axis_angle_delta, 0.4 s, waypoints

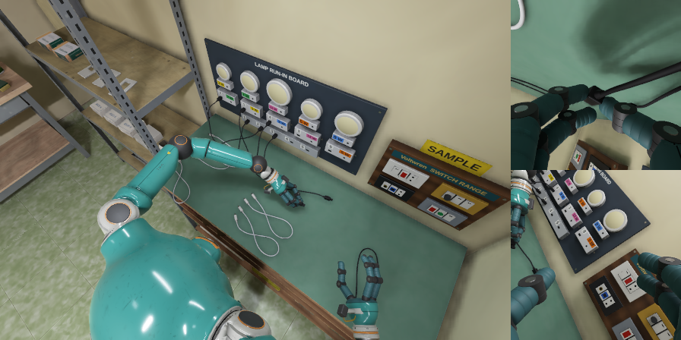R 380 -367 259, 80 60 7, 26 -46 85, 79, tips 0 -48 146, 12 47 147, -12 48 147. L 558 -90 51, 13 -76 -64, 87 39 -30, 5, tips 0 12 144, 12 -14 146, -12 -6 144. Base. Camera 104 -300 1024, 40 38 -83, 61 -79 -7

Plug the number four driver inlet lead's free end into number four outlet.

right position: 0.0 0.0 0.0; gripper: 8.0; thumb: 0.0 0.0 0.0; index: 0.0 0.0 0.0; middle: 0.0 0.0 0.0
left position: 2.1 5.2 6.7; rotation: 0.47 -0.08 0.88 12.1; gripper: 0.0; thumb: 0.0 -0.7 -0.2; index: 0.0 1.2 -0.4; middle: 0.0 0.2 -0.1
base: 0.0 0.0 0.0
